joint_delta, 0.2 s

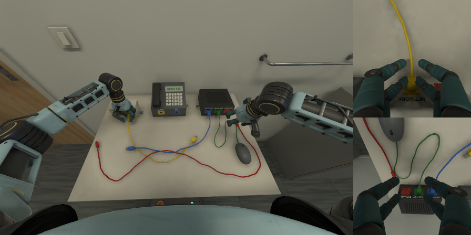R joints 68 79 -71 134 67 -81 -35, 425 -280 140, 34 -4 -94, 1 100 -4, 44, tips 19 -30 131, 19 30 131, -19 30 131, -19 -30 131. L joints 65 43 -70 81 74 -93 -55, 522 254 51, -7 0 -100, 0 100 0, 20, tips 19 18 131, 19 -18 131, -19 -13 131, -19 12 131. Torso joints 679. Base. Head -2 53. Camera 125 -3 571, 60 -2 -80, -3 -100 0

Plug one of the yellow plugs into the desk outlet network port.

R500496499494500499498499t500500500i500499500m500501500r500500500 L506483500469497501485501t500500501i500500500m500551448r500450447 B500500500 E499499
